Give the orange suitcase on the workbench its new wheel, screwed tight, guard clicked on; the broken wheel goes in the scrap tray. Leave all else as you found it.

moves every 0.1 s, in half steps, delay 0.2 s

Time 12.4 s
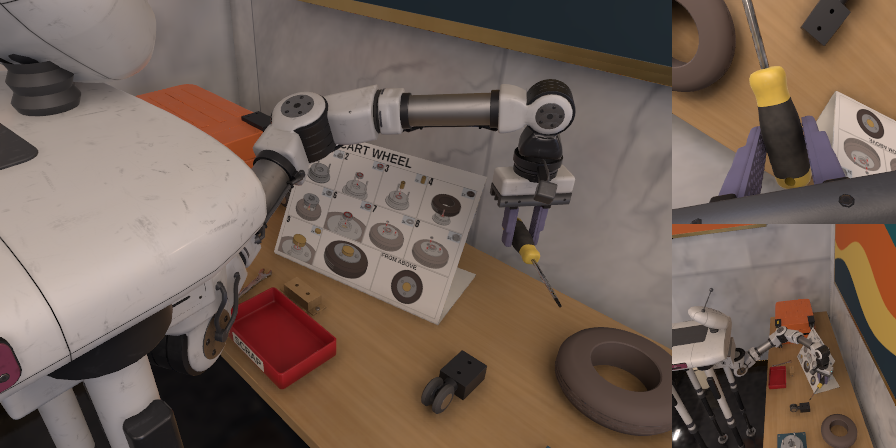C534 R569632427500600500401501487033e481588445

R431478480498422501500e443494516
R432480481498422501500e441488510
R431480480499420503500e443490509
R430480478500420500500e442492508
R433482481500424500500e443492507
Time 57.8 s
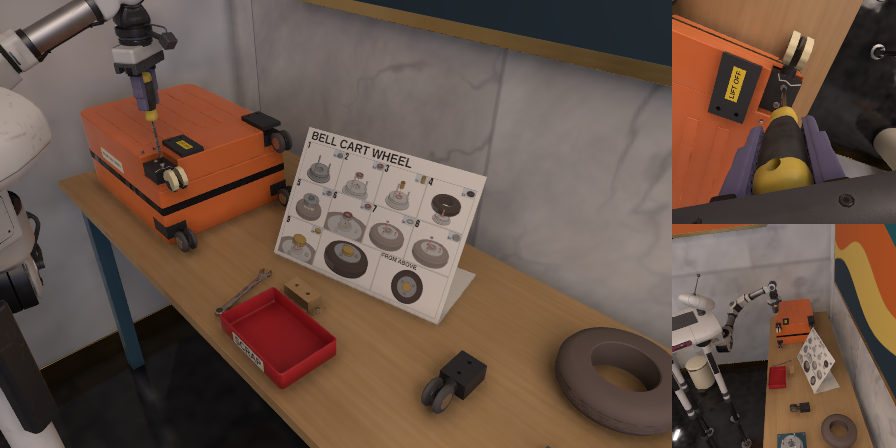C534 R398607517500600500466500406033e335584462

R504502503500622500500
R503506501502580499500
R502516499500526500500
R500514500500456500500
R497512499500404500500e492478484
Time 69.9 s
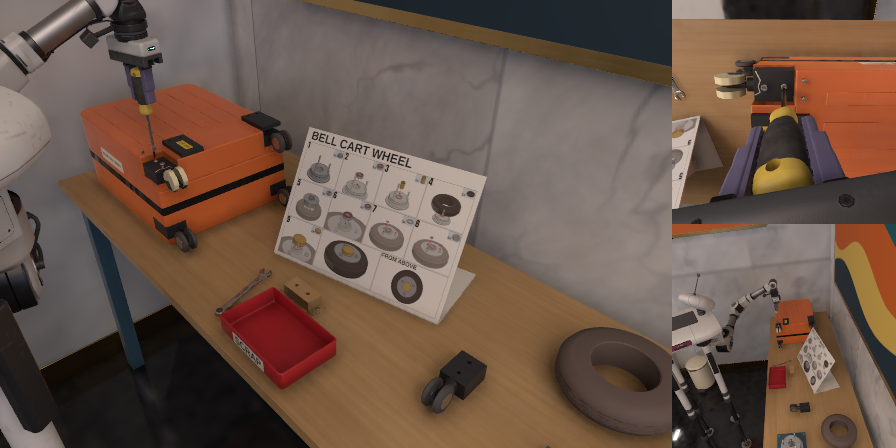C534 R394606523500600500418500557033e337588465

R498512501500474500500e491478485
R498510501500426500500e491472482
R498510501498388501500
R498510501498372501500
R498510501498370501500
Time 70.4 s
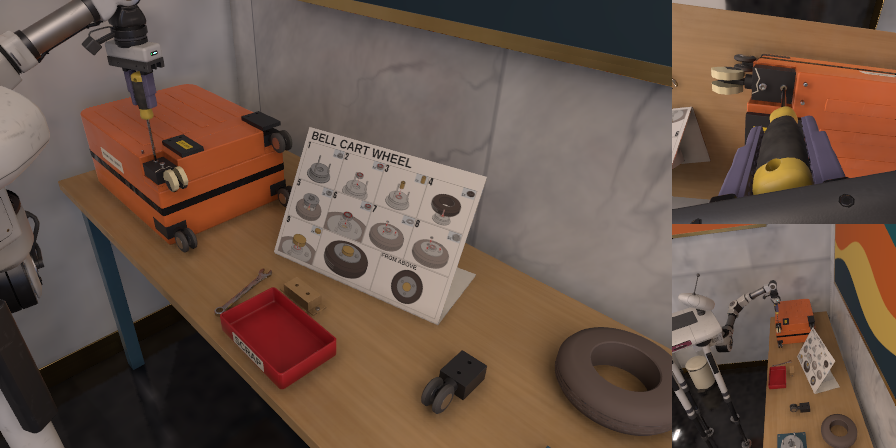C534 R393609523500600500408500539033e335585462

R498510501498368501500e498488490
R500510500498368501500
R499508498498370501500
R499508498500370500500
R499508498499366498500e496482486
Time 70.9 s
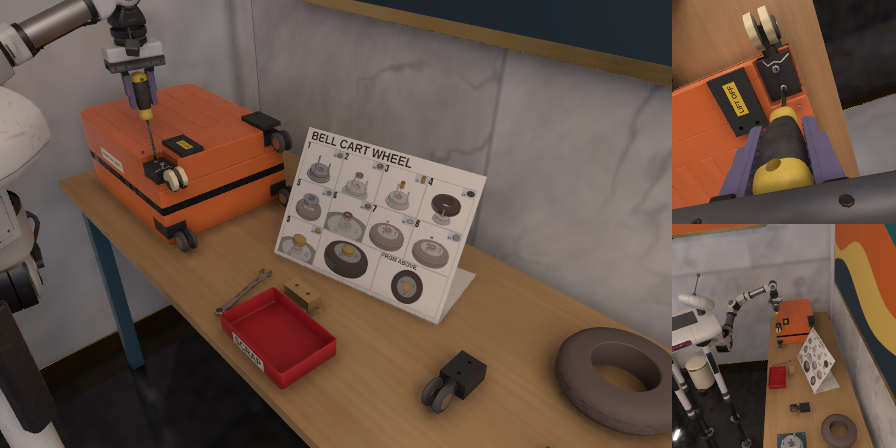C534 R393609523500600500423500436033e335579460

R502508499499368498500e496496495
R502508499499370498500e496504500
R504508498500370500500e496506502
R502506499499368498500e496504500
R504506500499368498500e496506502
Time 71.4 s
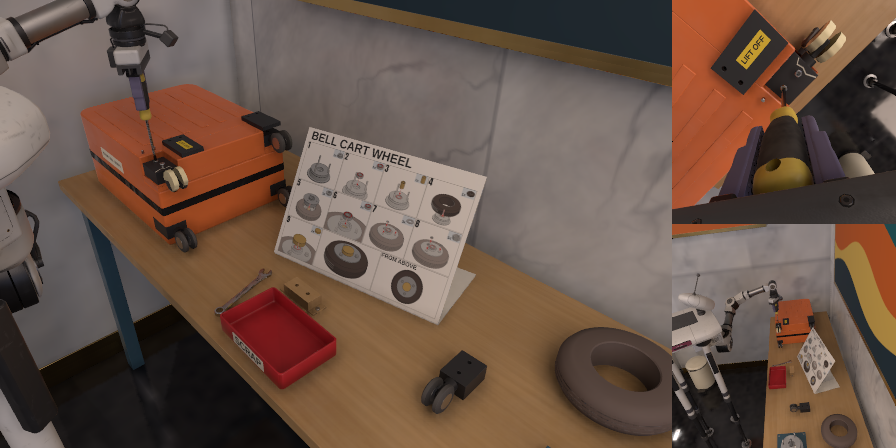C534 R392609523500600500524500403033e335576457

R503506501499368498500e496506502
R504506500500370500500
R504506500500370500500e497502499
R504506503500370500500e498504501
R504506503500370500500e498510505
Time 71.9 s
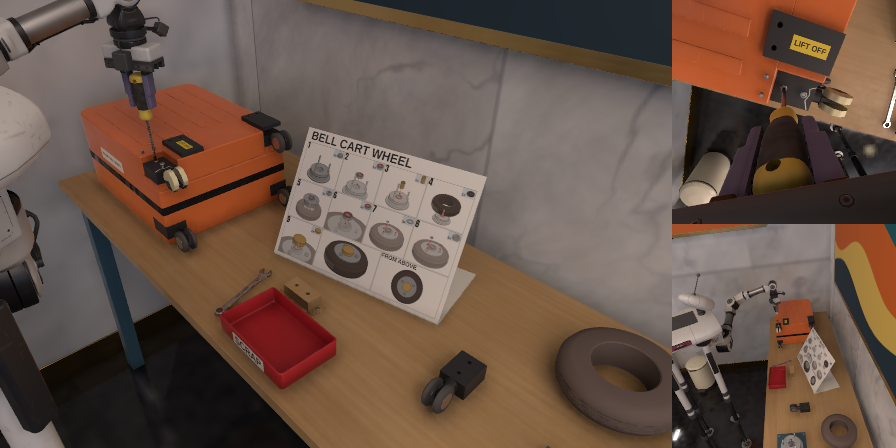C534 R393609522500600500598500479033e335575457

R504506503500368500500e501502502
R504506503500368500500e497510504
R502506504500368500500
R502506504500370500500e498504501
R500506504500370500500
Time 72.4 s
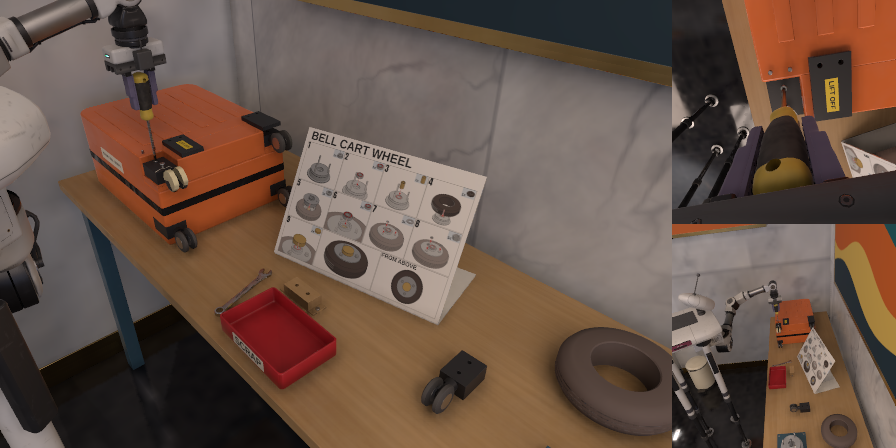C534 R394609523500600500562500578033e336576458

R500506504500370500500e501490493
R499506503500396500500
R501506502500442500500
hold
hold
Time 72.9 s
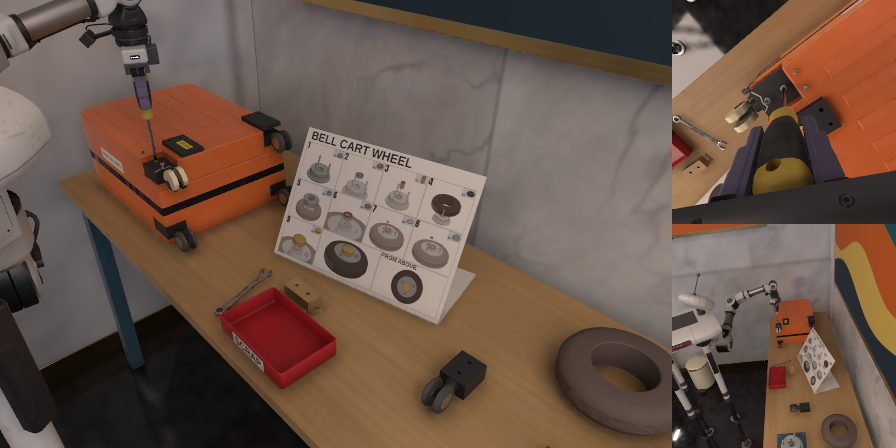C534 R394609523500600500462500593033e337573457

hold
R501498502
R500492500500508500500
R500490500502550499500
R499492498502594499500
R499498498500622500500
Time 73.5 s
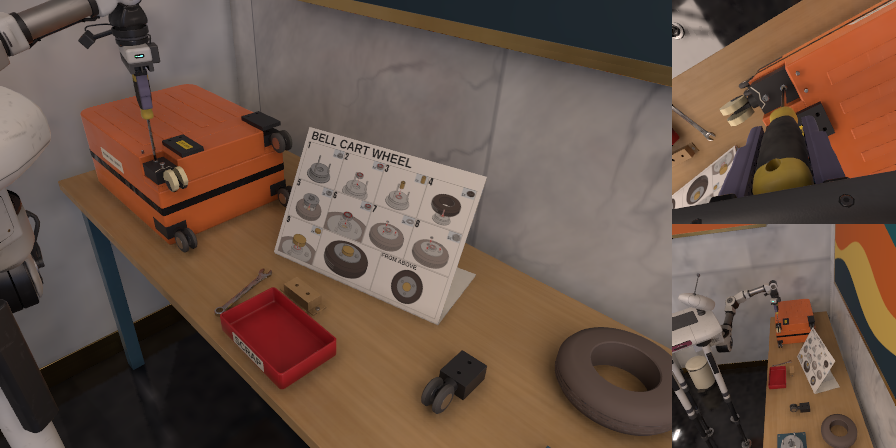C534 R394608523500600499456500590033e337573456

R501500497500628500500
R501500497500628500500
R499500498500628500500
R499500498500628500500
R497502499502630499500
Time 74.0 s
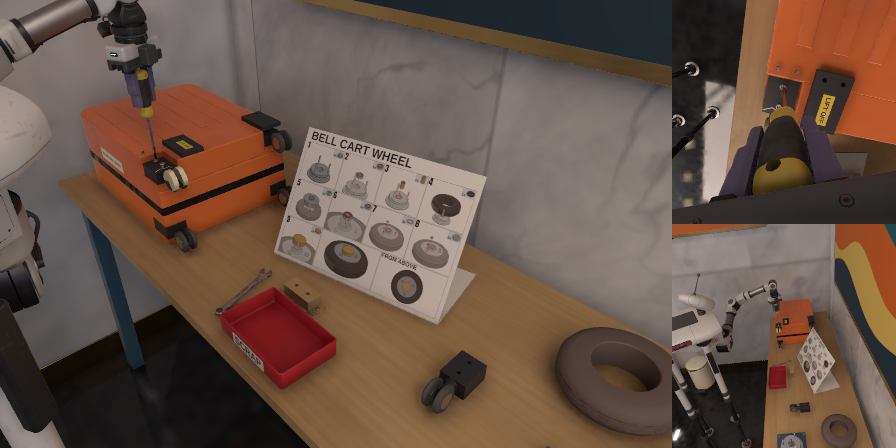C534 R394607523500600500548500588033e336578459

R499500498502630499500
R497500499500630500500e499516507
R498500501500628500500e502504504
R498500501500628500500
R498500501500628500500e499500498
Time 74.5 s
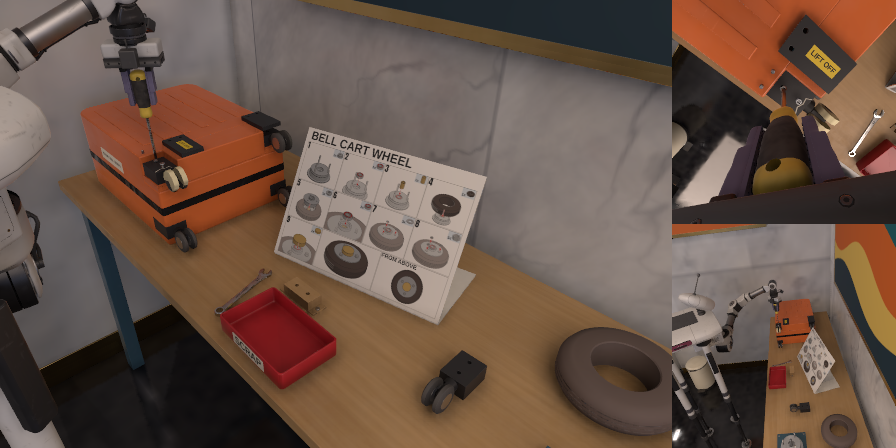C534 R393608523500600500600500495033e335584462

R498500501500630500500e499498498
R496498502500628500500
R499498503499628498500e502496499
R500500504500628500500
R499500503500630500500
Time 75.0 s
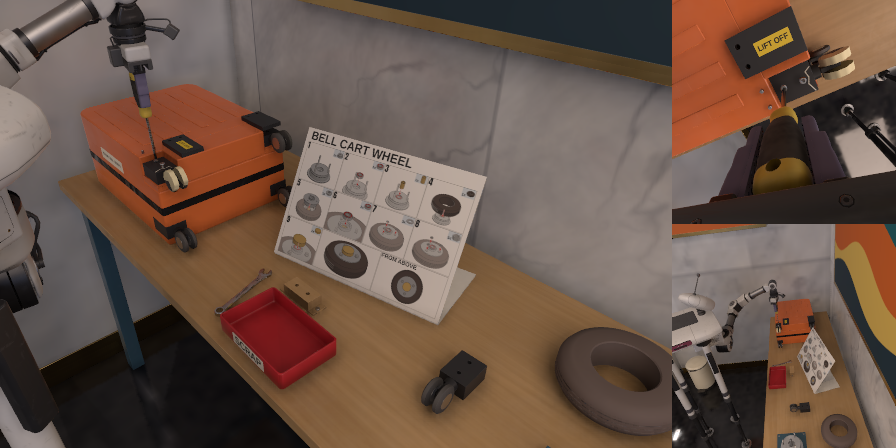C534 R393607523500600500541500409033e335585462

R501500502500630500500e499502498
R501500502500630500500
R503498501502628499500e503496501
R503502501499620498500e501494497
R501510502500580500500
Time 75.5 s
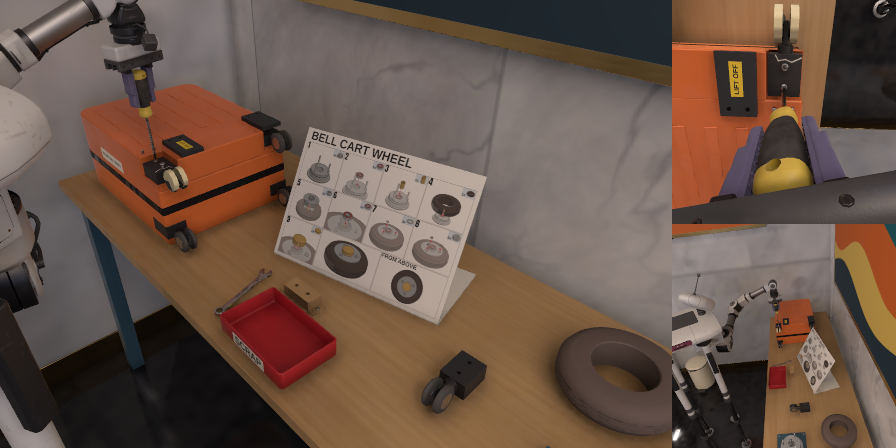C534 R393608524500600500436500423033e336585463

R500514500500526500500
R499514498500458500500
R497510499500404500500
R497508499500376500500
R500508500498370501500
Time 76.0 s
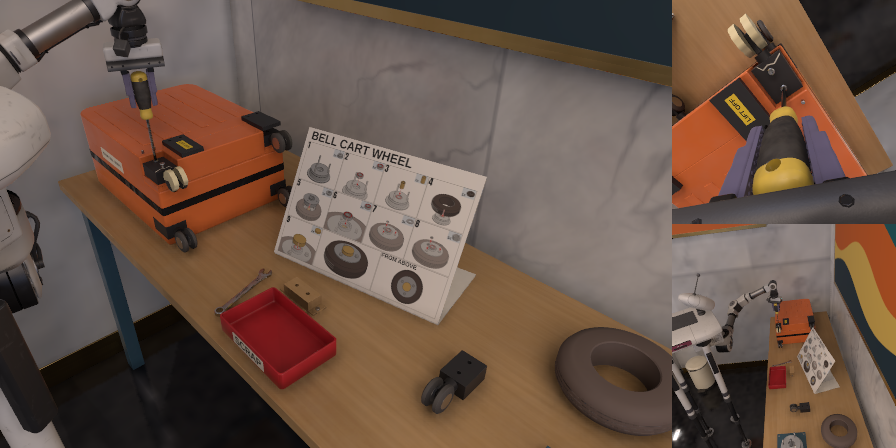C534 R393609524500600500408500460033e335584462

R500508500498370501500
R502508499500368500500
R501508497500368500500
R502508499499368498500
R502508499499370498500e496500497
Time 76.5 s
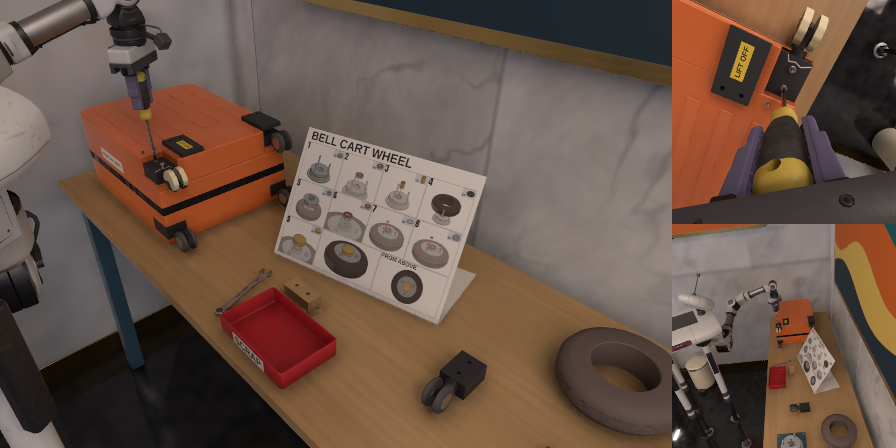C534 R392609523499600500492500400033e335578459

R502508499500370500500e496504500
R504508500500368500500e495512504
R504508500500368500500e497502499
R503508501500368500500e495512504
R504508503499368498500
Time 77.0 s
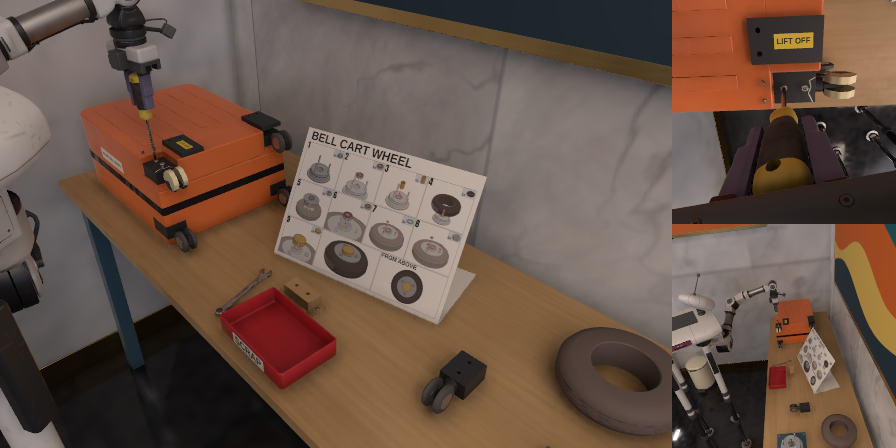C534 R393609522499600500586500448033e335576457

R504508503499368498500e496506502
R504508503500370500500e499498498
R504508503500370500500e499500498
R502508504500368500500e498504501
R502508504500368500500e500506504
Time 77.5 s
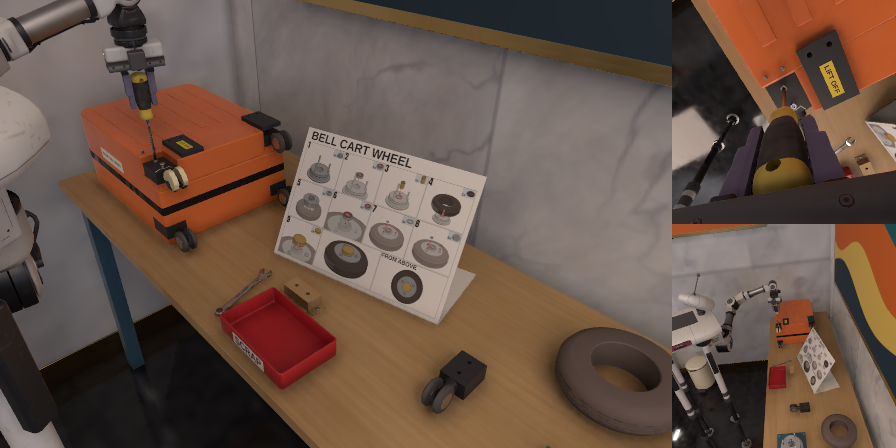C534 R393609522500600500584500554033e336576458

R502508504500368500500e500494496
R500508504500368500500e503480488
R500508504500376500500e500494496
R500508504500418500500e497506504
Re495510504
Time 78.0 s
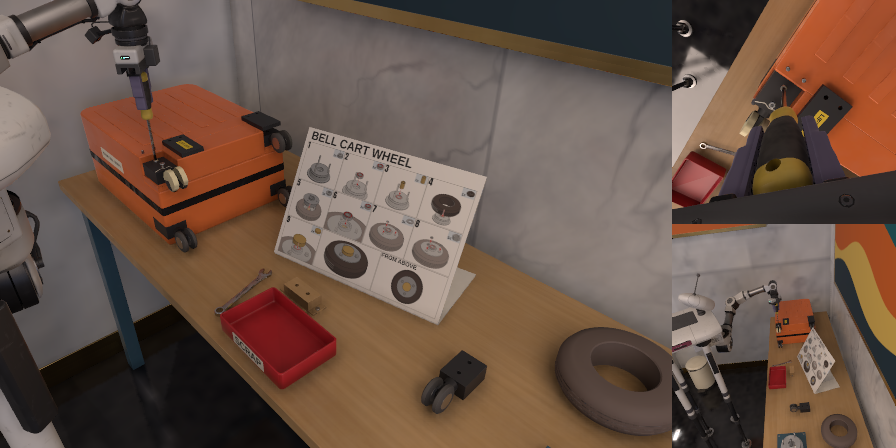C534 R394609523500600500489500599033e336574457

R501508502500492500500
hold
hold
R498500501
R500492500500508500500
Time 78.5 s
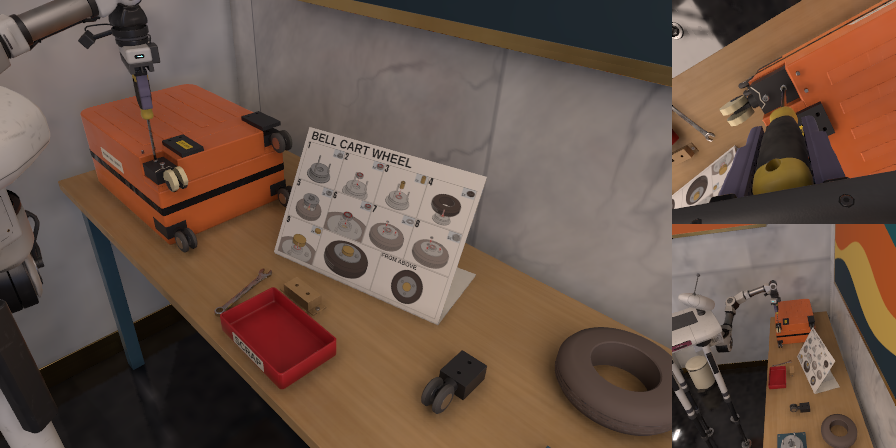C534 R394609523500600500455500589033e337574457

R500490500500548500500
R502492499502594499500
R499498498500622500500
R499502498500628500500
R499500498500628500500
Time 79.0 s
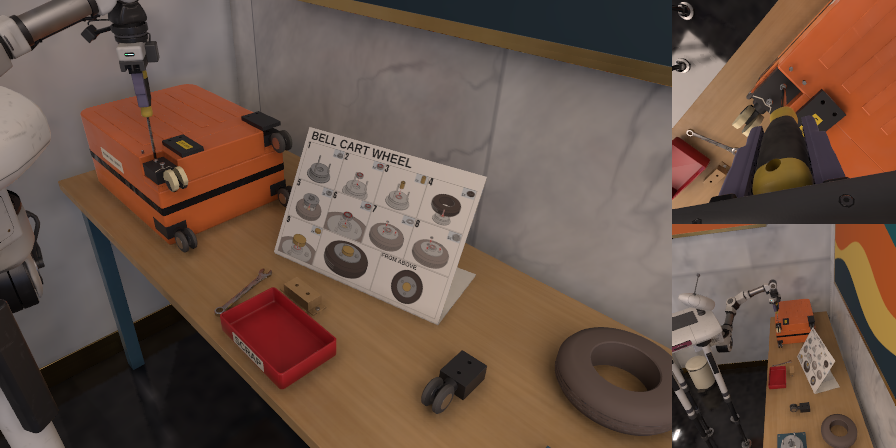C534 R394607523500600500495500600033e337576458

R501500497502628499500
R499500498500630500500
R499500498500630500500
R497500499500628500500
R497500499500628500500e498506501
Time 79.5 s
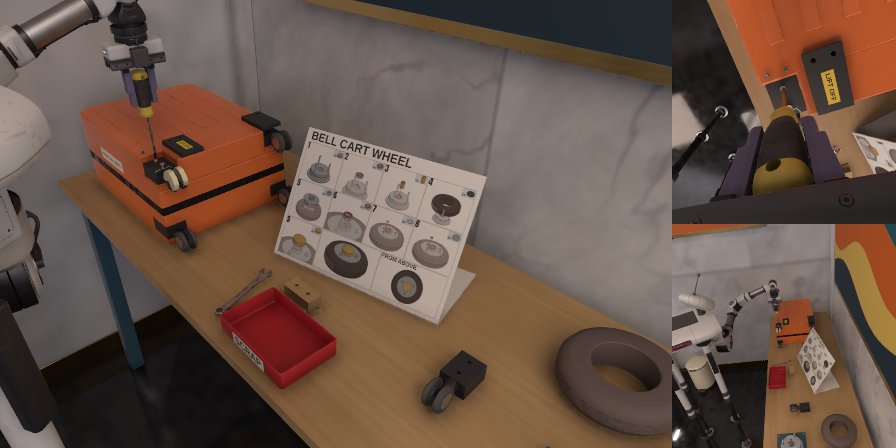C534 R393607523500600500587500549033e335582461

R497500499500630500500
R498500501500630500500e499498498
R498500501499628498500e500498500
R496500502499628498500
R498498501499628498500e498496496
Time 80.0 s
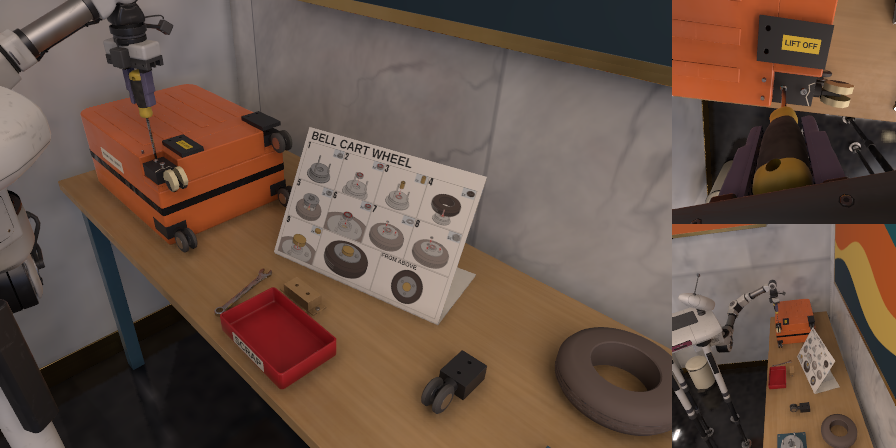C534 R393608523500600500582500443033e335585463

R499500503502630499500
R499498503502628499500e503500501
R501500502500630500500e502498499
R502500504500628500500
R501498502500630500500e503500501
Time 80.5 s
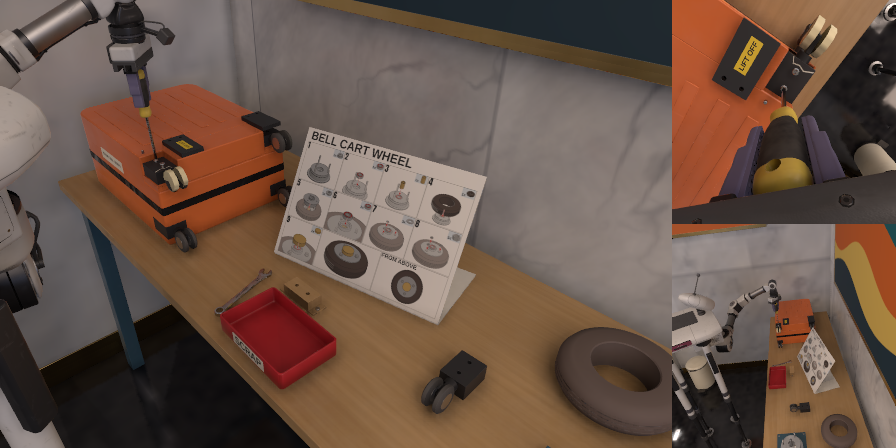C534 R393607523500600500487500401033e335585463

R501500502500628500500e501498497
R501502502500620500500
R503508501500580500500
R500518500500526500500
R500514500500458500500
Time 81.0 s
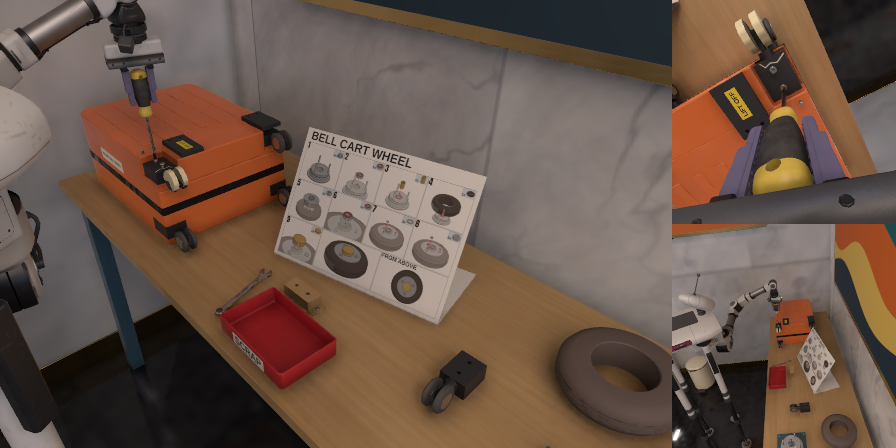C534 R393608524500600500407500464033e336585463

R497512499500406500500
R498510501498376501500
R499510498500370500500e494474483
R499510498500368500500e494482487
R499510498500368500500
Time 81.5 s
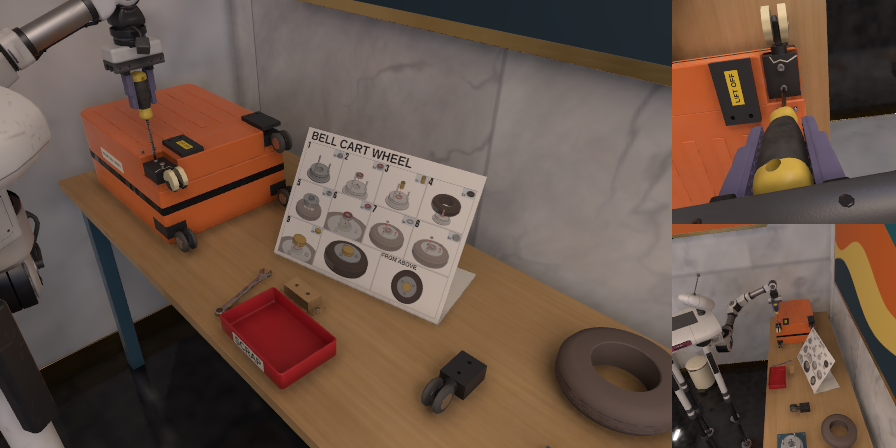C534 R393609523500600500441500419033e335583462

R500510500497368499500
R502508499499370498500
R502508499499370498500
R504508498500368500500e499492494
R504508500500368500500e498496496
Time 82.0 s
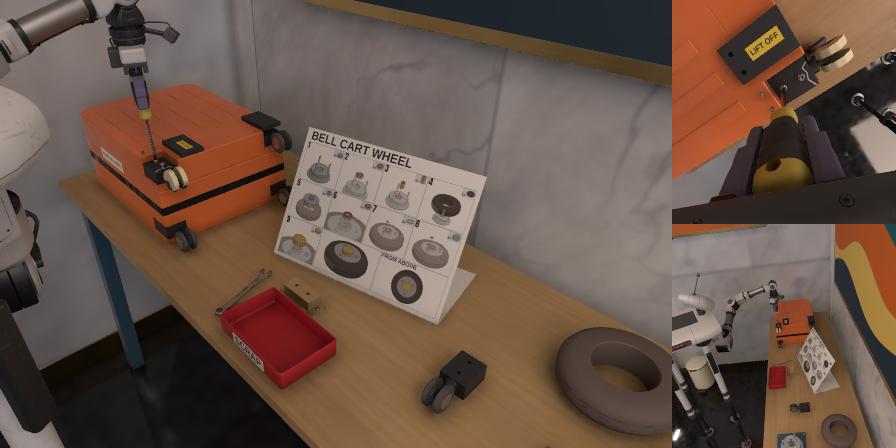C534 R392609523500600500545500411033e335577458

R504508500500368500500e497508504
R503508501499368498500e497502499
R504508503499370498500e497510504
R504508503499370498500e497500499
R504508503500370500500e497508504
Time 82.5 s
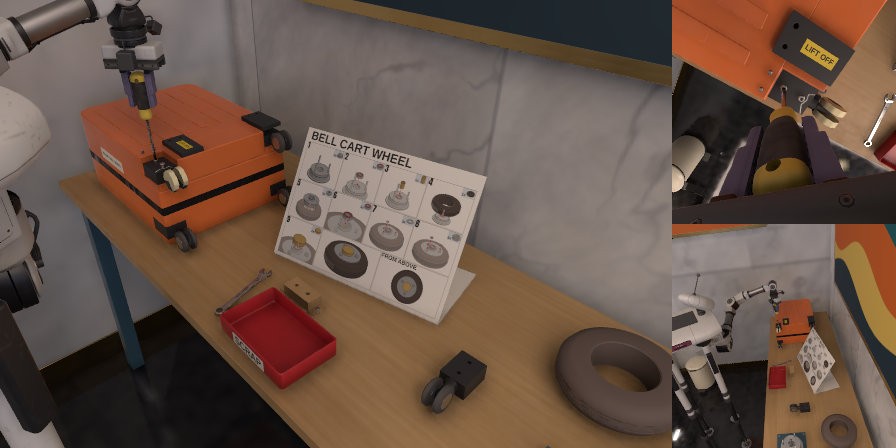C534 R393609522500600500600500502033e335576457

R502508504500368500500e497502499
R502508504500368500500e499500498
R502508504500368500500e499500498
R502508504500368500500e498504501
R500508504500368500500e500494496
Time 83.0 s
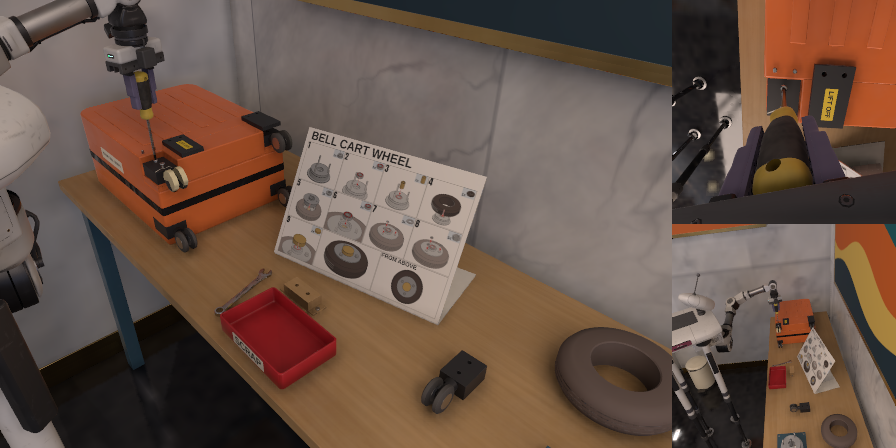C534 R394608523500600500543500590033e336575458

R500508504500376500500e502484490
R499508503500418500500
R499508503500464500500
hold
hold
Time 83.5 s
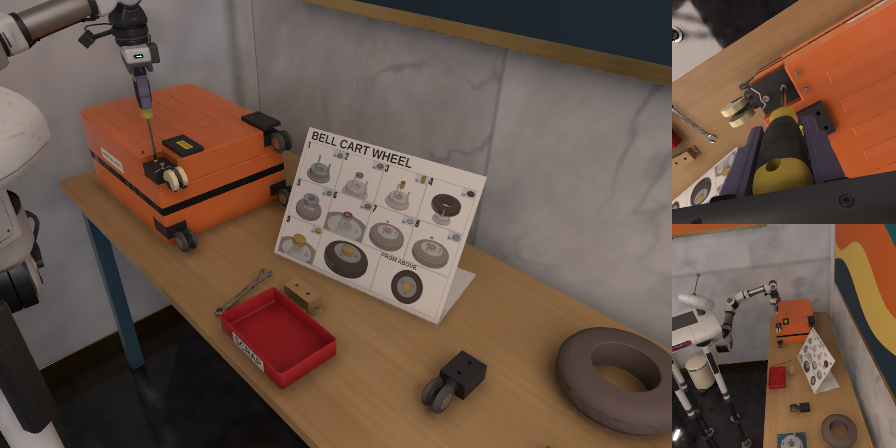C534 R394608523500600500456500590033e337573456

hold
R501500502
R501492502500508500500
R500490500500548500500
R499492498502594499500
R499500498502622499500
R499502498500628500500
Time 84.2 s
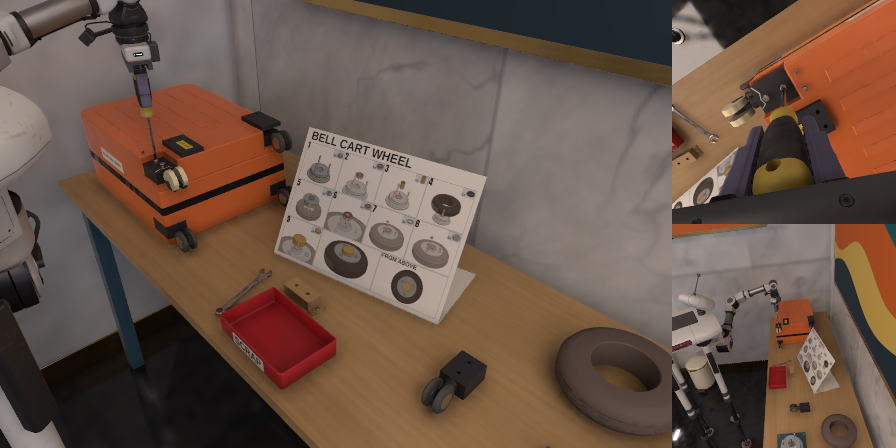C534 R394607523500600500465500594033e337573457

R501500497500628500500
R500498496500628500500
R499500498500630500500
R497502499500630500500
R497500499500628500500
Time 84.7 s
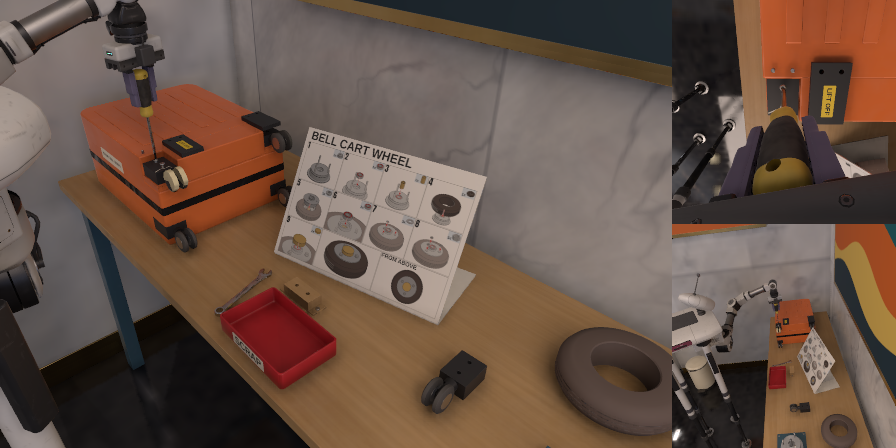C534 R394607523500600500566500575033e336580460

R497500499500628500500e498514505
R498500501500628500500e498504501
R498500501499630498500
R498500501499630498500e496502497
R498500501501630497500e499498498
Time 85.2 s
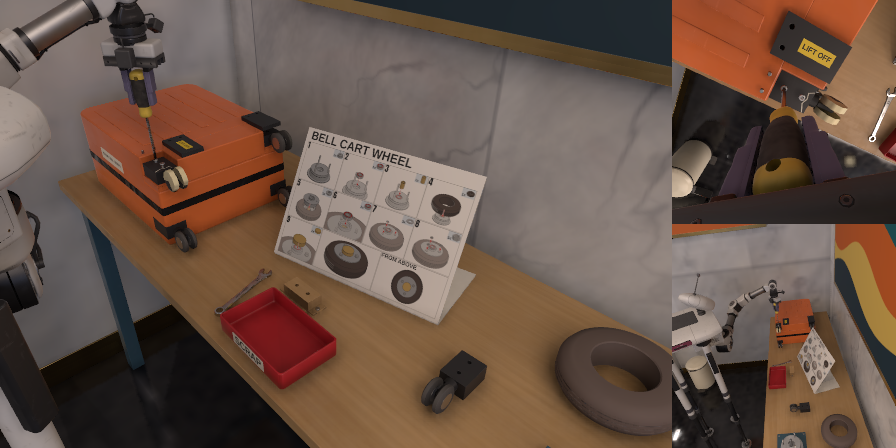C534 R393607523500600500597500474033e335584462

R498498501502628499500
R499498503500628500500e502498499
R500500504500628500500
R499500503500628500500e502504504
R501500502500630500500e502498499
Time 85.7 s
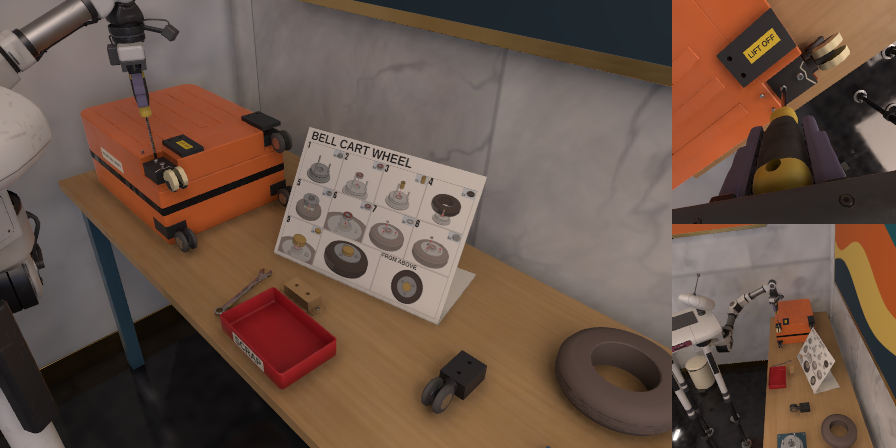C534 R393607523500600500520500402033e335585462

R501500502500630500500
R503498501502630499500e504500503
R503502501502620499500e499494498
R501510502500580500500
R500516500500526500500
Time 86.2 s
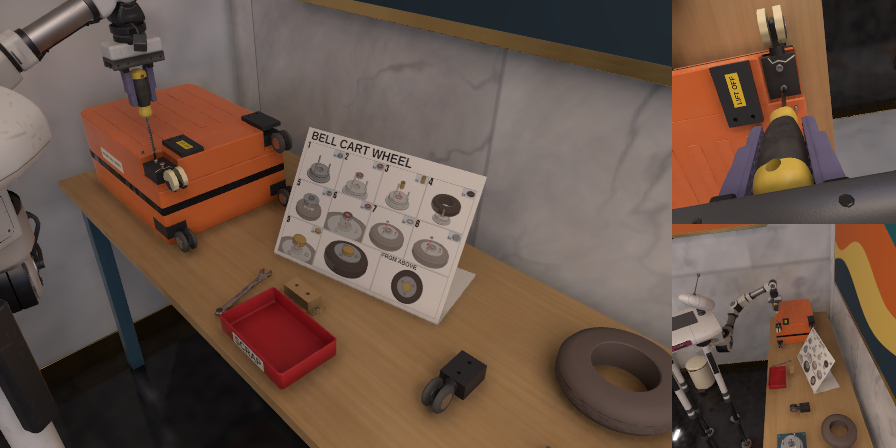C534 R393607524500600500421500439033e336585463

R500514500500458500500
R498512501500404500500
R498510501497376499500e497476484
R497510499499370498500e493482486
R499510498500368500500e495486489
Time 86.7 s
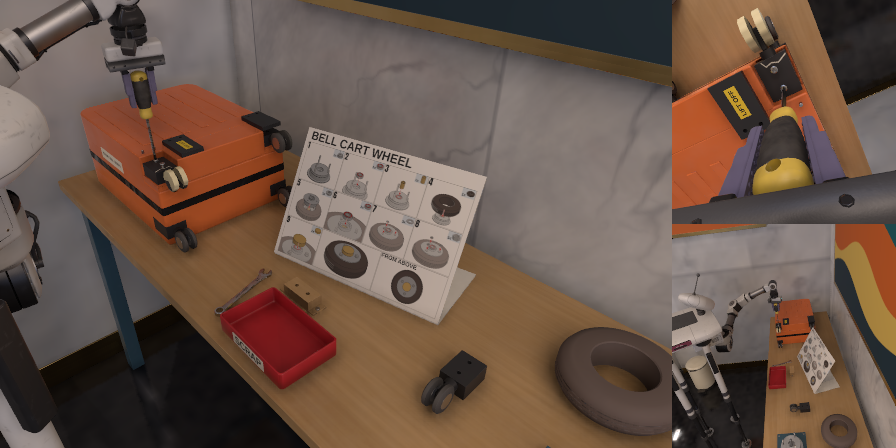C534 R393608523500600500418500443033e335583462

R502510499498368501500
R502510499498368501500
R502510499499370498500
R502510499500370500500e497494493
R502510499500368500500e496498497
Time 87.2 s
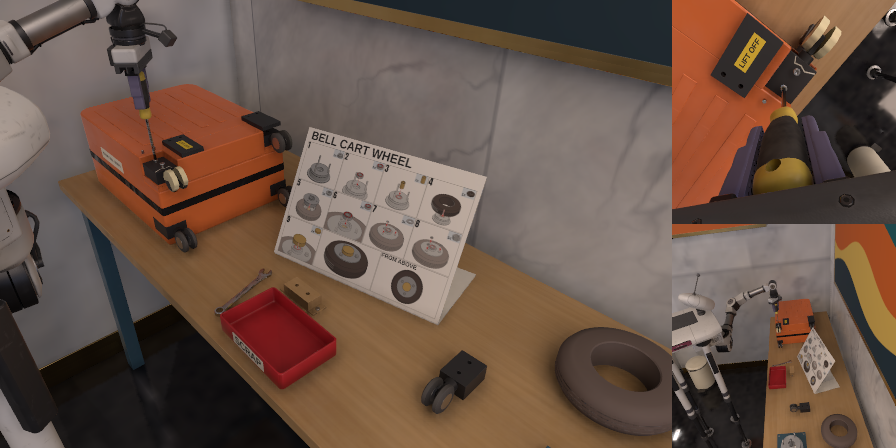C534 R392608523499600500514500401033e335577459

R504510500500368500500e496508502
R503510501499368498500e496500497
R503510501499370498500e497508504
R504510503499368498500e497500499
R504510503500368500500e497506504
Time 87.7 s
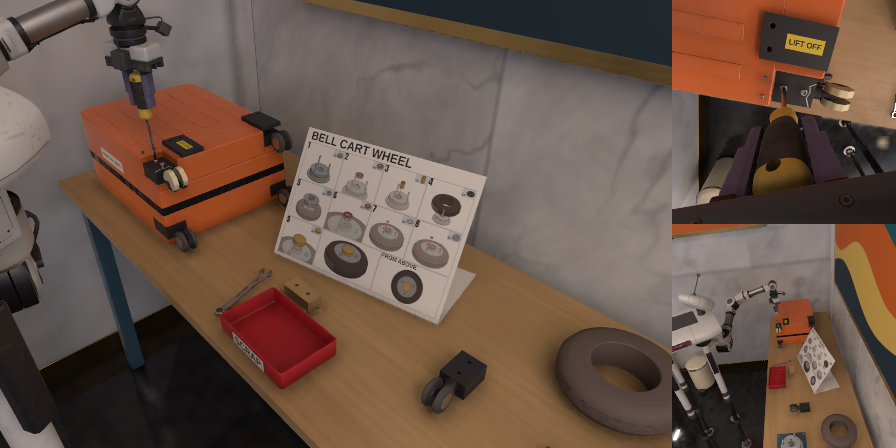C534 R393608522500600500595500469033e336576457

R504510503500368500500e498502501
R504510503500370500500e498502501
R502510504500370500500e498506501
R502510504500370500500e499506503
R502510504500368500500e501494497
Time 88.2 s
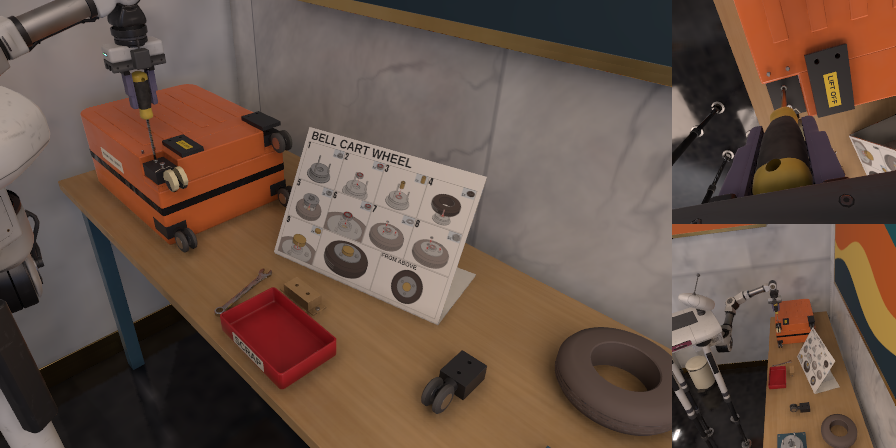C534 R393608522500600500570500571033e336575457

R500510504500368500500
R500510504500376500500e500494496
R500510504500418500500e497508504
R499510503500464500500
R499510503
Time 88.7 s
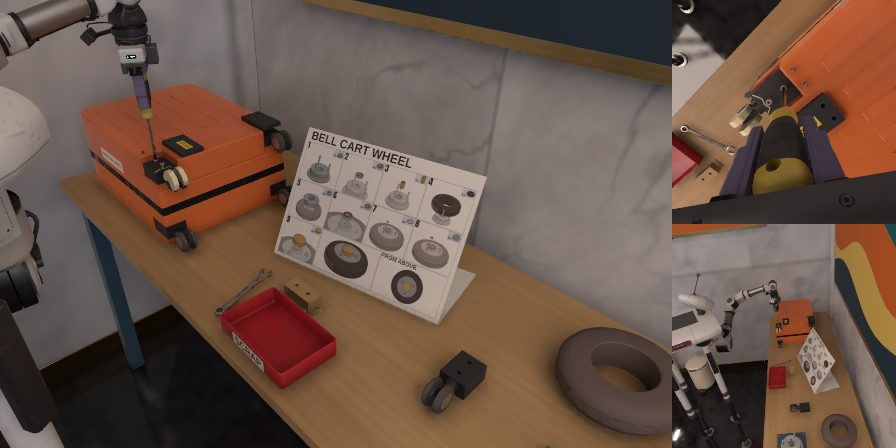C534 R394608523500600500469500595033e337573456

hold
hold
R501500502
R501492502500506500500
R500490500500548500500
R501492497502594499500
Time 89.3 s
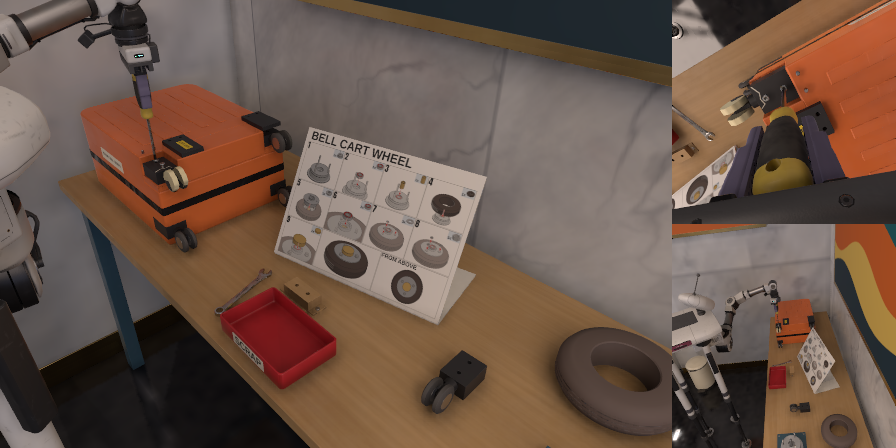C534 R394608523500600500455500589033e337574457

R499498498500622500500
R500502500500628500500
R499500498500630500500
R500500496500630500500
R498500496500628500500
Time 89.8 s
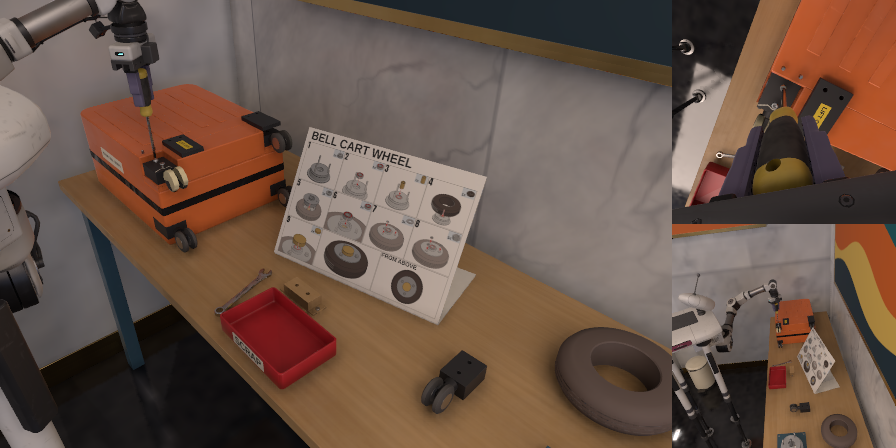C534 R394607523500600500528500596033e336578459

R499500498500628500500
R498500501499628498500
R498500501502630499500e498504501
R497500499502630499500
R497500499500628500500e498496496
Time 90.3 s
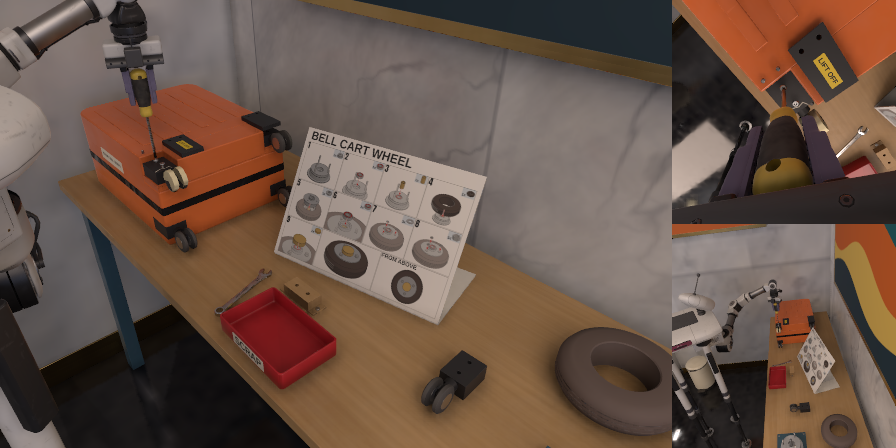C534 R393607523500600500598500518033e336584462

R498500501500628500500e500500500
R497500504500628500500
R498498501500630500500e499498498
R499500503500630500500
R499500503500630500500e501502502
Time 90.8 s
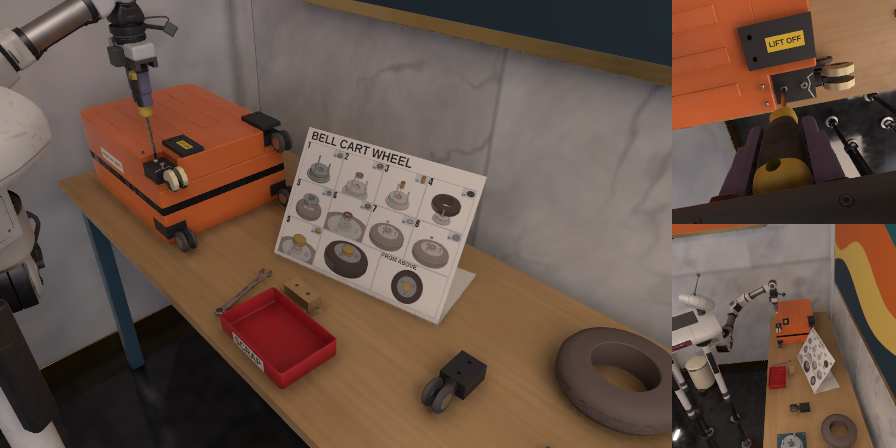C534 R393607523500600500560500420033e335585462

R499500503499628498500e502496499
R501500502500628500500
R501498502500628500500e503500501
R503500501500630500500e502496499
R502502504500620500500
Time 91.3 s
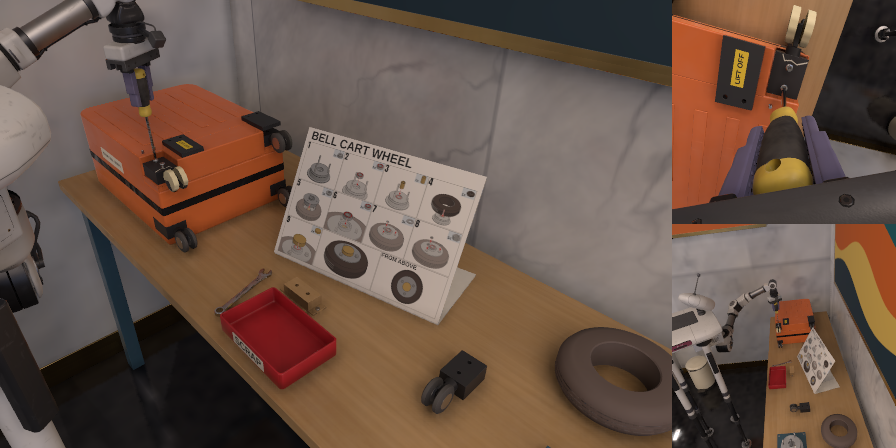C534 R392607523500600500455500411033e336584462

R503508501500580500500
R500516500500526500500
R500514500500458500500
R497512499500404500500
R498510501498376501500
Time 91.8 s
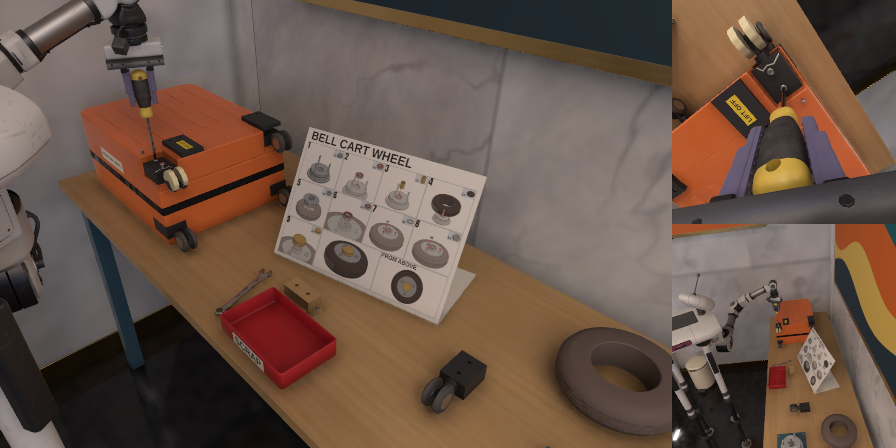C534 R393608524500600500405500469033e336585463

R497510499500370500500
R499510498500370500500
R499510498500368500500
R502510499497368499500
R502510499497368499500
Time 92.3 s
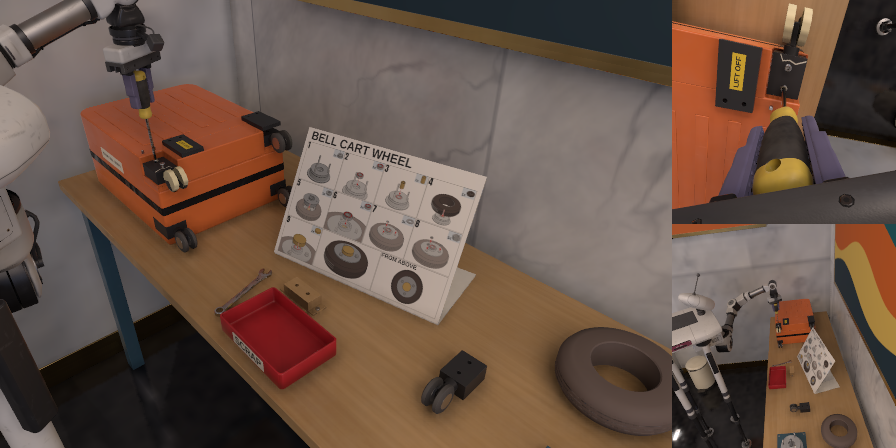C534 R392608523500600501470501405033e335581460

R502510499500370500500
R502510499500370500500e498498496
R503510501500368500500e497504499
R503510501499368498500e496512506
R503510501499368498500e497500499
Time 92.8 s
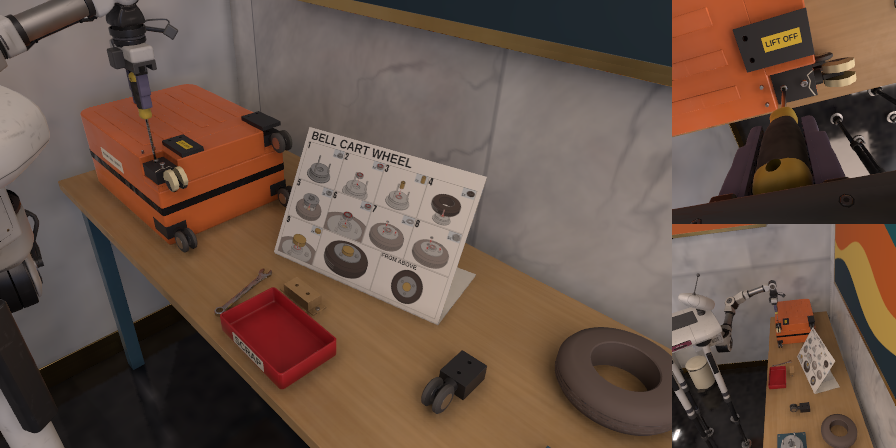C534 R393608522499600500572501431033e335575457

R503510501500370500500e497508504
R504510503500368500500e498502501
R504510503500368500500e498510505
R502510504500368500500e498502501
R502508504500370500500e499500498
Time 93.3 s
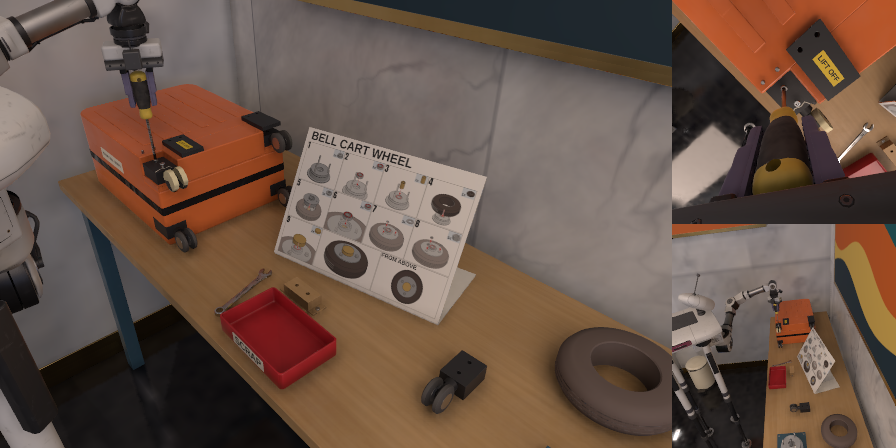C534 R393608522499600500594500534033e336576457

R503508505500370500500e499500498
R502508504500368500500e498506501
R500508504500368500500e498496496
R500508504500376500500
R499508503500418500500
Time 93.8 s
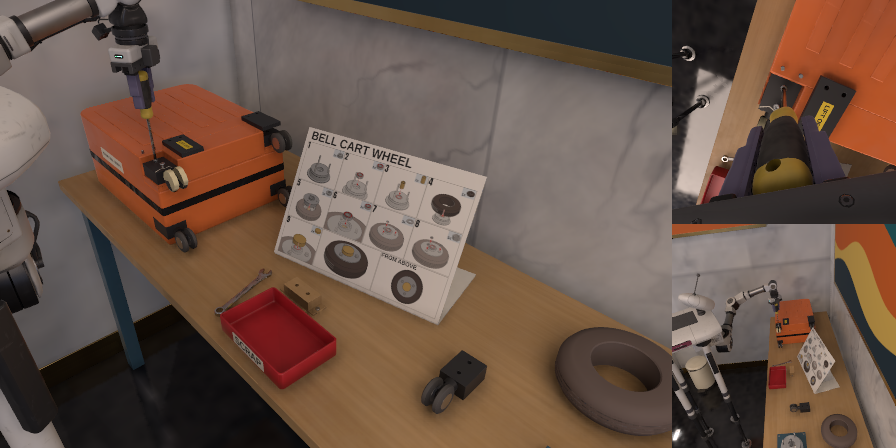C534 R394608523499600500511500599033e336575458

R499508503500464500500
hold
hold
hold
R501500502
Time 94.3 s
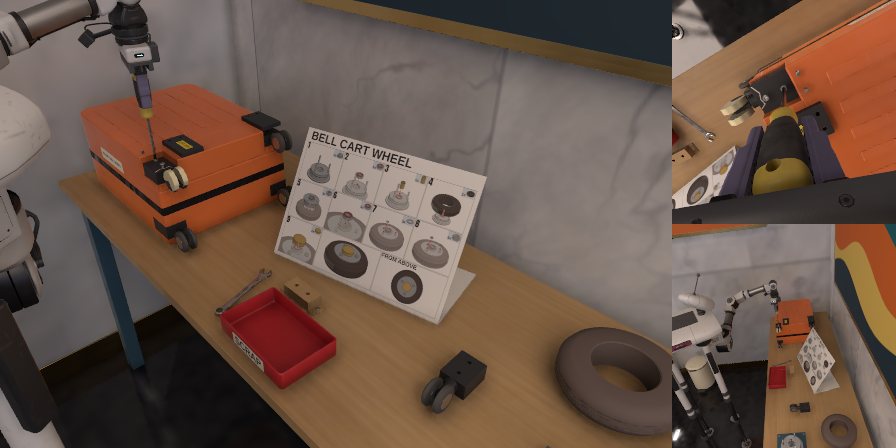C534 R394608523500600500455500589033e337573456

R501492502500506500500
R500490500502548499500
R499492498502594499500
R498498496500622500500
R501502497500628500500
R501502497500630500500
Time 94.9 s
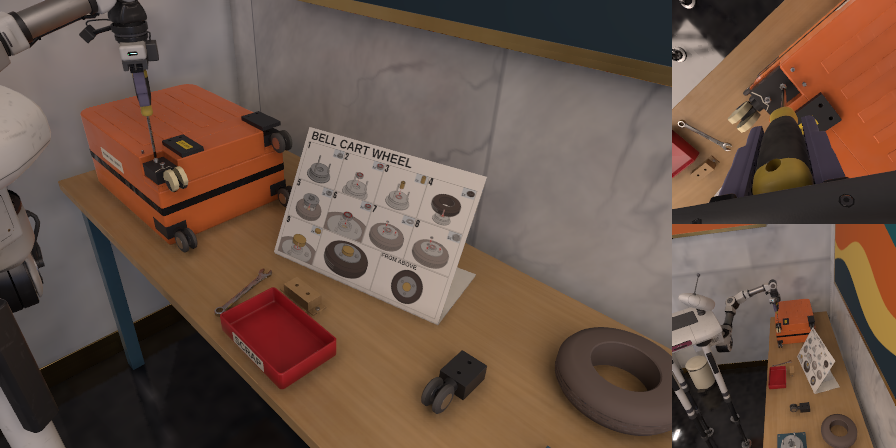C534 R394607523500600500484500599033e337574457

R499500498500628500500
R499500498500628500500
R497500499500628500500
R497500499500630500500
R497500499499630498500e499516507
